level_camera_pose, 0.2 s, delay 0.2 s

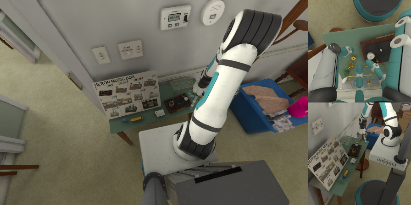R 324 799 482, 0 100 0, -70 0 72, 42, tips 0 -36 146, 113 -37 129, 15 20 147, -15 21 147, -113 -37 129. Camera 915, 0 88 47, 100 0 0
R581700370500600500430500572042t500500500i500500500m500500500r500500500l500500500

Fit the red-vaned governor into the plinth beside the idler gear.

R591703372500600500454500589028t500509499i499500501m496495499r504494499l501500500
